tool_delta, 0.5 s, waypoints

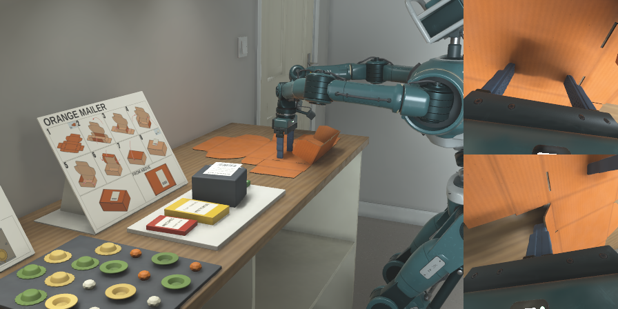R 212 497 2176, -19 89 -41, -38 -45 -81, 0. L 183 533 1953, -1 100 0, -41 0 -91, 90. Base. Camera 548, 0 27 96, 100 0 0

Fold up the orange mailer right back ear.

R498549515512501501501 L501500512500501500501 B500500500
